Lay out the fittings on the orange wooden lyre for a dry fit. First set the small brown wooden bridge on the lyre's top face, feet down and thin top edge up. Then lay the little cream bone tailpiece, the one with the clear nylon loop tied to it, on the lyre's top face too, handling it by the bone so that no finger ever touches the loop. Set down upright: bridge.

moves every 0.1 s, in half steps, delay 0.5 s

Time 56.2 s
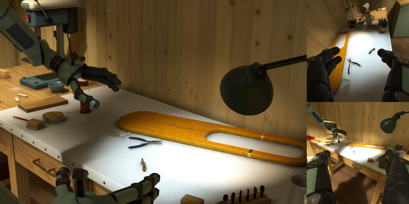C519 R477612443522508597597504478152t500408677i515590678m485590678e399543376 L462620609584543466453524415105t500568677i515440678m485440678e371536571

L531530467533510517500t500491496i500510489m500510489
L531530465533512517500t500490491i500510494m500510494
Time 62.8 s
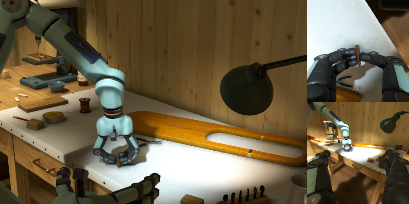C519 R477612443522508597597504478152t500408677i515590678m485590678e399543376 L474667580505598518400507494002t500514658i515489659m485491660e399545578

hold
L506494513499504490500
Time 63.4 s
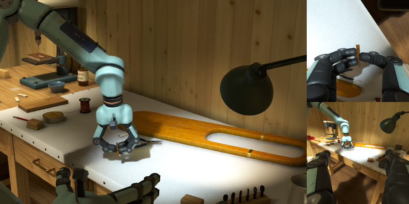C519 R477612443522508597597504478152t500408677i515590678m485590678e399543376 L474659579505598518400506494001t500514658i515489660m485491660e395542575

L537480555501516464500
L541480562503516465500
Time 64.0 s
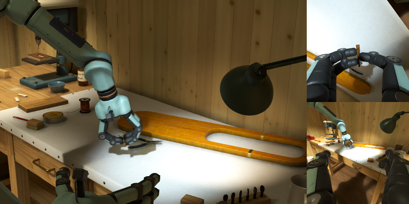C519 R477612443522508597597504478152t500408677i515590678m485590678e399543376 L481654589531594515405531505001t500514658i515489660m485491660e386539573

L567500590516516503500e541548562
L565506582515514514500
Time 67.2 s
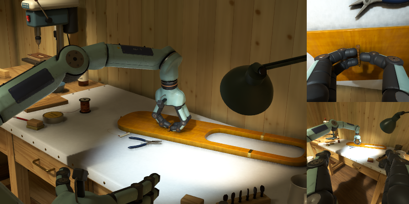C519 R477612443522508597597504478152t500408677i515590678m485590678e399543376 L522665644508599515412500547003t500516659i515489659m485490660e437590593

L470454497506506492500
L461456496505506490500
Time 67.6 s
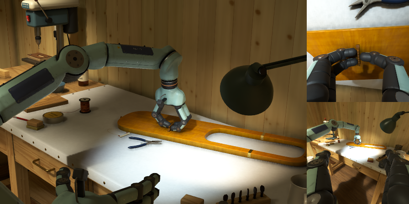C519 R477612443522508597597504478152t500408677i515590678m485590678e399543376 L521664644508599515412500547008t500517659i515487659m485487660e437590593

L445484493507510489500e416436506
L438486491505510490500
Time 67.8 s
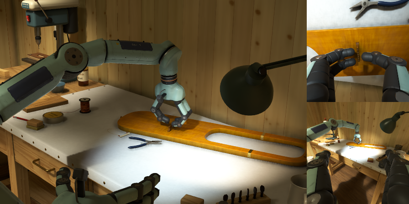C519 R477612443522508597597504478152t500408677i515590678m485590678e399543376 L521659643509598516412500548017t500521659i515482660m485482660e435586593

L421490490501514496500
L408496488494516502500
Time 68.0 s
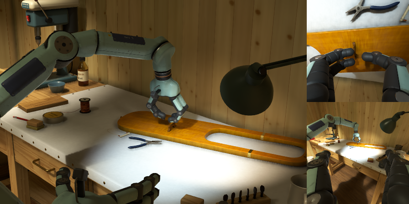C519 R477612443522508597597504478152t500408677i515590678m485590678e399543376 L516654643513597518413503550018t500521659i515481660m485481660e427577594

L405506491487518511500
L412518493480516517500
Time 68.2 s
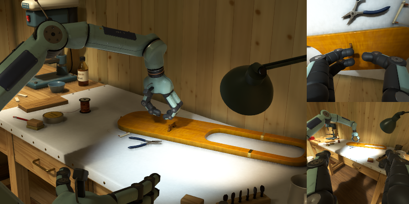C519 R477612443522508597597504478152t500408677i515590678m485590678e399543376 L511652643517596520415504553018t500522659i515481660m485481660e419569594

L425536495479514519500
L439548495481512519500
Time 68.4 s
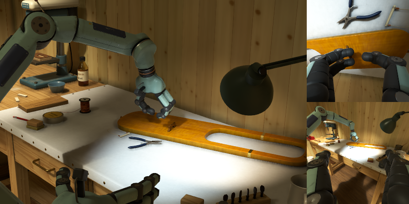C519 R477612443522508597597504478152t500408677i515590678m485590678e399543376 L505651642522595522417506556018t500521659i515481660m485480660e410563594

L463550495487508513500
L483542499494504506500
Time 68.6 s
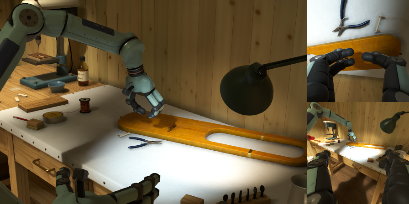C519 R477612443522508597597504478152t500408677i515590678m485590678e399543376 L496650640523595519421507561018t500521659i515481660m485480660e402557593

L494524500
L498508501
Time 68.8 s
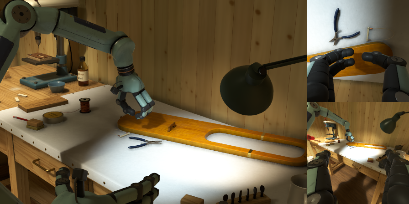C519 R477612443522508597597504478152t500408677i515590678m485590678e399543376 L486652639519597512424507565018t500521659i515481660m485480660e397556594

hold
hold
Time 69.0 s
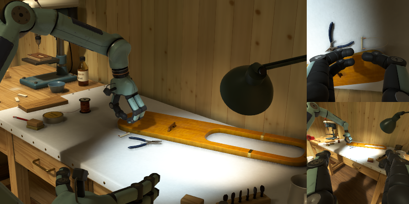C519 R477612443522508597597504478152t500408677i515590678m485590678e399543376 L479656638513599505427506568018t500521659i515481660m485480660e397557596

L500500500498500501500
L500508500495500504500
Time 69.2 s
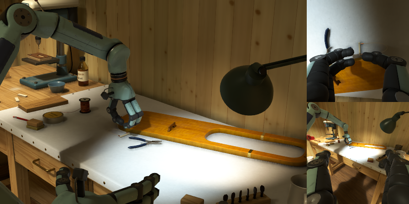C519 R477612443522508597597504478152t500408677i515590678m485590678e399543376 L477661638511599502428506569018t500521659i515481660m485480660e397559597

L500518500492500507500
L501532502492500507500
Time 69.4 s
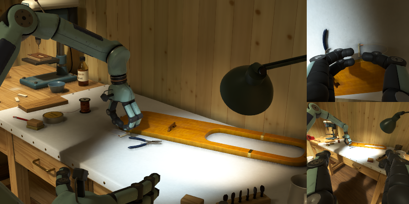C519 R477612443522508597597504478152t500408677i515590678m485590678e399543376 L477662638510599502428506569018t500521659i515481660m485480660e397559598

L499538503494500506500
L498536501
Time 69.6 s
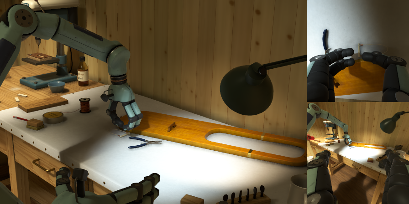C519 R477612443522508597597504478152t500408677i515590678m485590678e399543376 L477662638510599502428506569018t500521659i515481660m485480660e397559598

L500526500
L500514500500500500500
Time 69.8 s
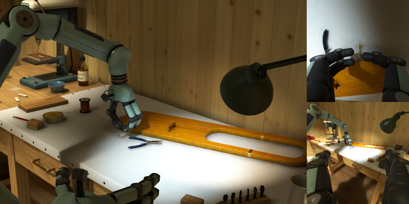C519 R477612443522508597597504478152t500408677i515590678m485590678e399543376 L477663638509600499428507569018t500521659i515481660m485480660e398560598

hold
hold
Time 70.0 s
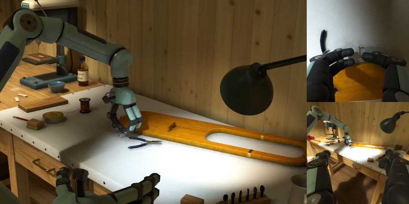C519 R477612443522508597597504478152t500408677i515590678m485590678e399543376 L477667638506600496428507569018t500521659i515481660m485480660e400563600

hold
Lt500498502i500502501m500503500
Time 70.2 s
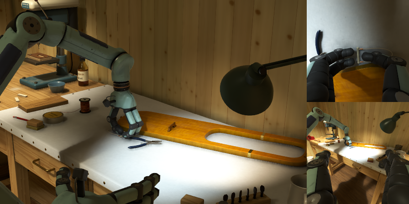C519 R477612443522508597597504478152t500408677i515590678m485590678e399543376 L477671638505600495428507569018t500521659i515481660m485480660e401566602

Lt500496501i500505500m500505500
Lm500505500
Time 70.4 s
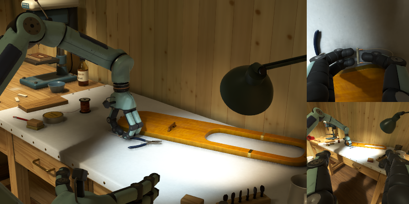C519 R477612443522508597597504478152t500408677i515590678m485590678e399543376 L476671639505600496428507569017t500521657i515481660m485480660e402566602

Lt500497501i500505500m500505500
Lt500498501i500505500m500505500
Lt500498501i500505500m500505500
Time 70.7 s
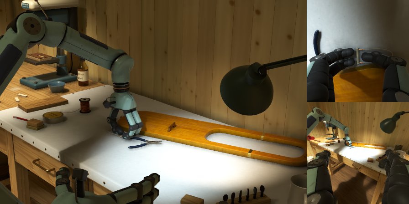C519 R477612443522508597597504478152t500408677i515590678m485590678e399543376 L476671639505600496428506569017t500520657i515481660m485480660e402566602

Lt500497501i500505500m500505500
Lt500497501i500505500m500505500
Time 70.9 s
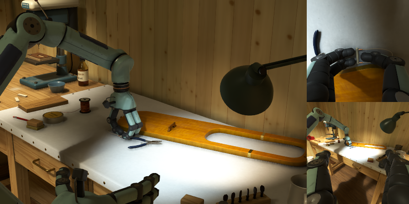C519 R477612443522508597597504478152t500408677i515590678m485590678e399543376 L476671639505600496428506569011t500518658i515484660m485484660e402566602

Lt500502501i500501500m500501500
Lt500500499i500501499m500501499
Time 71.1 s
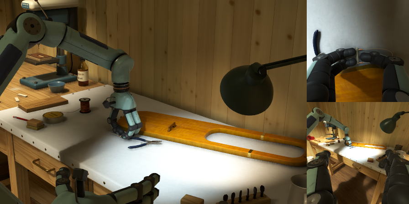C519 R477612443522508597597504478152t500408677i515590678m485590678e399543376 L476671639505600496428506569007t500516658i515486660m485486660e402566602

Lt500499499i500501498m500502498
Lm500501499
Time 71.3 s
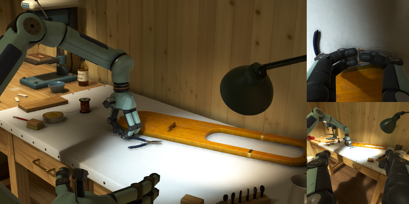C519 R477612443522508597597504478152t500408677i515590678m485590678e399543376 L476671639505600496428506569003t500515658i515490660m485489660e402566602

L501502497t500497500i500502499m500502499
L501500497
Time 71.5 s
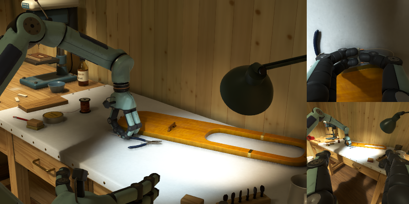C519 R477612443522508597597504478152t500408677i515590678m485590678e399543376 L476671639505600496428507569000t500514658i515491661m485491661e402566602

L501490497
L499474498
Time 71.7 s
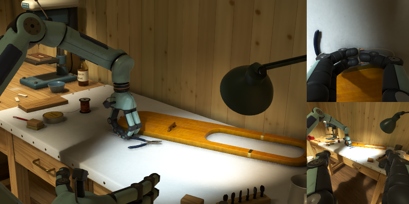C519 R477612443522508597597504478152t500408677i515590678m485590678e399543376 L477671639505600496428507569001t500515657i515491660m485491660e402566602

L500458500
L500444500t500497498i500503499m500503499
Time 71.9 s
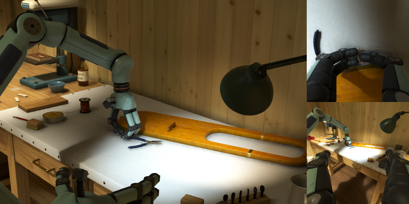C519 R477612443522508597597504478152t500408677i515590678m485590678e399543376 L477671639505600496428507569001t500514657i515491659m485491660e402566602

L502448499t500496498
L500470500i500504499m500504499
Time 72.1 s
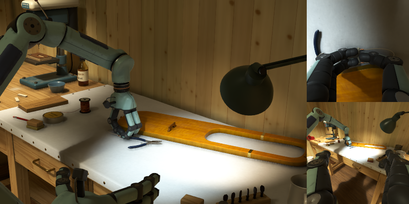C519 R477612443522508597597504478152t500408677i515590678m485590678e399543376 L477671638505600496428507569000t500514658i515492659m485491660e402566602

Lt500495497
hold
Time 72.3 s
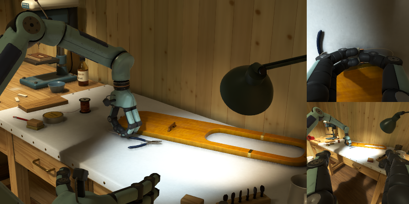C519 R477612443522508597597504478152t500408677i515590678m485590678e399543376 L477668638505600495428507569000t500514658i515491660m485491660e401565601

Li500504498
L503498501
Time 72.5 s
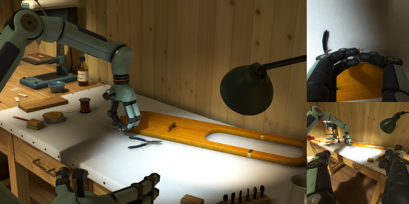C519 R477612443522508597597504478152t500408677i515590678m485590678e399543376 L477662638505600496428507569000t500514658i515492660m485492660e401563600

L518492515503500501500
L536482533504498501500
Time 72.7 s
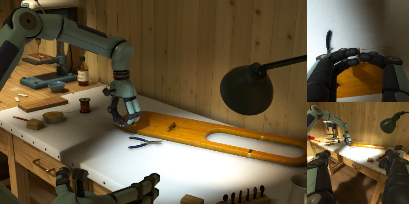C519 R477612443522508597597504478152t500408677i515590678m485590678e399543376 L477659638505600496428507569000t500514658i515492660m485492660e400562599

L548484545505498503500
L552490550506500504500
L554498550506500504500
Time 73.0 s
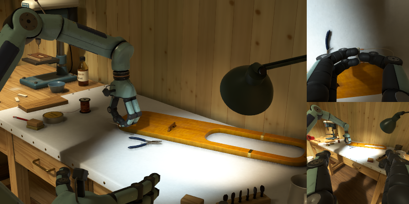C519 R477612443522508597597504478152t500408677i515590678m485590678e399543376 L477660638505600495428507569000t500514658i515492660m485492660e400562599

L546520544504500505500
L536542534502500506500
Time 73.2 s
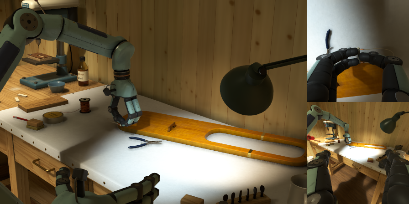C519 R477612443522508597597504478152t500408677i515590678m485590678e399543376 L478659640505600496428506569000t500514658i515492660m485492660e401563599

L522550522
L509542510
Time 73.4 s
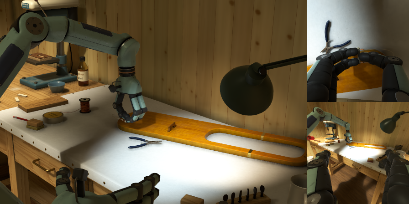C519 R477612443522508597597504478152t500408677i515590678m485590678e399543376 L483657644504600498427505568000t500514658i515492660m485492660e406567600

L501522502e493510511
Le492502507
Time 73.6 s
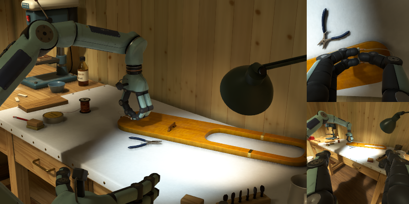C519 R477612443522508597597504478152t500408677i515590678m485590678e399543376 L488656650502600499427502568000t500514658i515492660m485492660e413574602

hold
hold
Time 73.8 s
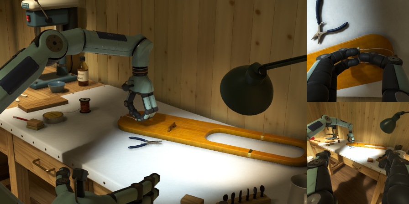C519 R477612443522508597597504478152t500408677i515590678m485590678e399543376 L492660653500600499427500568000t500514658i515492660m485492660e420582603

hold
L499502498t500497498i500502499m500502499
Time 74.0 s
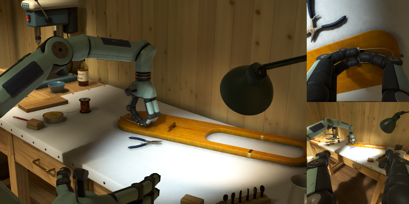C519 R477612443522508597597504478152t500408677i515590678m485590678e399543376 L493665655499600500427500568000t500514658i515492660m485492660e422585604

L499500498t500499500i500501500m500501500
Lt500501500i500499500m500499500
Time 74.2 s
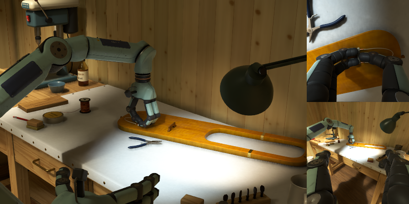C519 R477612443522508597597504478152t500408677i515590678m485590678e399543376 L493666655500600500427500568000t500514658i515492660m485492660e421586604

hold
Lt500502500i500498500m500498500
L500498500i500498500m500498500
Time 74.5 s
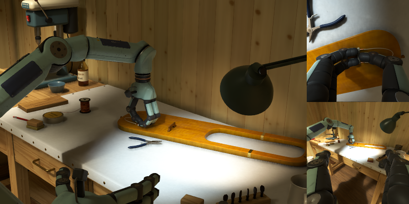C519 R477612443522508597597504478152t500408677i515590678m485590678e399543376 L493666655500600500427500568000t500514658i515492660m485492660e421586604

L500478500t500505500i500495500m500495500
L500456500501500497500t500508500i500490500m500490500
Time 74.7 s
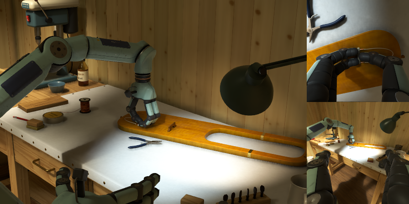C519 R477612443522508597597504478152t500408677i515590678m485590678e399543376 L493666655500600500427500568000t500514659i515492660m485492660e421585604

L497432499508500491500t500510501i500488500m500488500
L495420497514500485500t500511502i500487500m500487500
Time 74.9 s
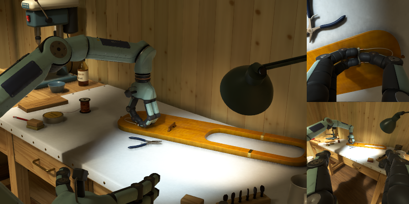C519 R477612443522508597597504478152t500408677i515590678m485590678e399543376 L493666655500600500427500568001t500515658i515491660m485491660e421585604

L489430491517500482500t500511501i500488500m500488500
L484450484519500481500i500491500m500491500
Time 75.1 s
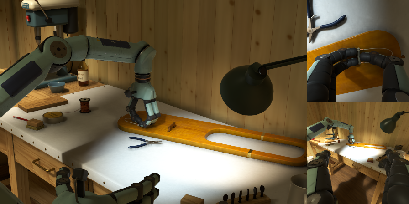C519 R477612443522508597597504478152t500408677i515590678m485590678e399543376 L493665655500600500427500568003t500516659i515490660m485490660e421585604

L479464480519500481500t500503500
L472466471517500482500t500500499
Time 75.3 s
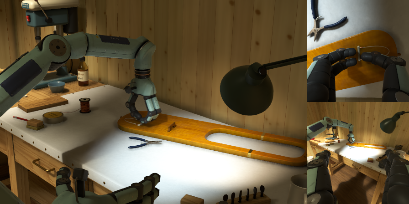C519 R477612443522508597597504478152t500408677i515590678m485590678e399543376 L493660655501600501427500568014t500521659i515484660m485484660e421584604

L466470467517500482500t500499499
L463472464517500482500
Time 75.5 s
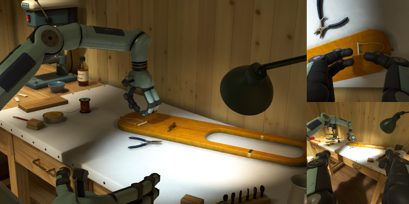C519 R477612443522508597597504478152t500408677i515590678m485590678e399543376 L493651654507600507427501568029t500528660i515477660m485477660e416576602

L459474459519500481500
L456474455518500479500
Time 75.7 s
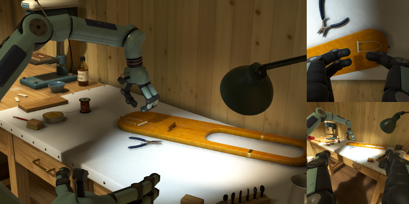C519 R477612443522508597597504478152t500408677i515590678m485590678e399543376 L491647653514598514427500568039t500533660i515471660m485471660e408567599

L457478459517500482500
L467484469512502486500
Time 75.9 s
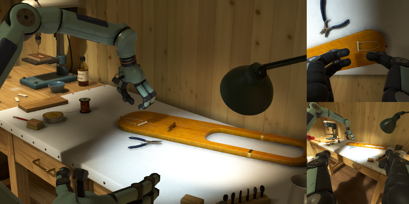C519 R477612443522508597597504478152t500408677i515590678m485590678e399543376 L488644650520596520427501568040t500533659i515470660m485470660e400558595

L484494482506502494500
hold
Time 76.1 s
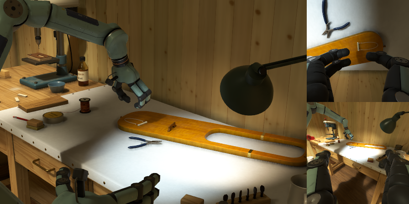C519 R477612443522508597597504478152t500408677i515590678m485590678e399543376 L485641646526593527427501568040t500532659i515470660m485470660e393551590

L500500500500500500500
hold
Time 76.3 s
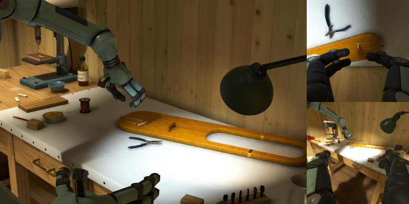C519 R477612443522508597597504478152t500408677i515590678m485590678e399543376 L480638642533588534427502568040t500532659i515470660m485470660e386544582

hold
hold
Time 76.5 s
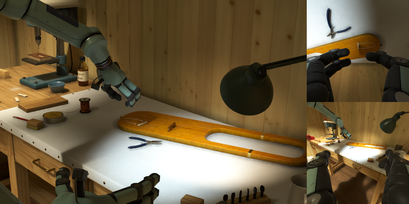C519 R477612443522508597597504478152t500408677i515590678m485590678e399543376 L477636639538585537427502569040t500532659i515470660m485470660e381539576

hold
hold
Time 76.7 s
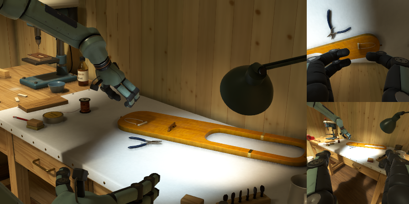C519 R477612443522508597597504478152t500408677i515590678m485590678e399543376 L477636638538585537428502569040t500532659i515470660m485470660e380539575

hold
hold
